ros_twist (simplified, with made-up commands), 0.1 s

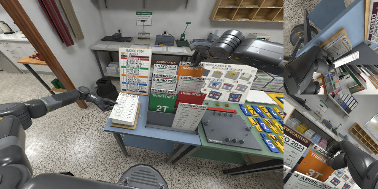R 638 -224 333, 32 0 -95, 95 -2 32, 14, tips 15 32 125, 24 61 125, 6 61 125, -10 40 66, -22 39 59. L 458 243 88, -1 -100 8, 1 8 100, 0, tips 15 -38 124, 25 -51 126, 6 -53 125, -10 -43 56, -22 -42 51. Base. Head 8 45. Camera 74 12 601, 70 10 -71, 14 -99 0

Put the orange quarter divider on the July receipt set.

right_twist: {linear: {x: 0.004, y: 0.003, z: -0.045}, angular: {x: -0.02, y: 0.16, z: 0.00}}
right_gripper: {position: 0.013}
right_thumb: {thumb_x: 0.000, thumb_y: 0.000, thumb_z: 0.000}
right_index: {index_x: 0.000, index_y: 0.000, index_z: 0.000}
right_middle: {middle_x: 0.000, middle_y: 0.000, middle_z: 0.000}
right_ring: {ring_x: 0.000, ring_y: 0.000, ring_z: 0.000}
right_little: {little_x: 0.000, little_y: 0.000, little_z: 0.000}
left_twist: {linear: {x: 0.004, y: 0.003, z: -0.027}, angular: {x: -0.04, y: 0.29, z: 0.13}}
left_gripper: {position: 0.000}
left_thumb: {thumb_x: 0.000, thumb_y: 0.000, thumb_z: 0.000}
left_index: {index_x: 0.000, index_y: 0.000, index_z: 0.000}
left_middle: {middle_x: 0.000, middle_y: 0.000, middle_z: 0.000}
left_ring: {ring_x: 0.000, ring_y: 0.000, ring_z: 0.000}
left_little: {little_x: 0.000, little_y: 0.000, little_z: 0.000}
cmd_vel: {linear: {x: 0.000, y: 0.000}, angular: {z: 0.00}}
head: {pan: 0.00, tilt: 0.00}
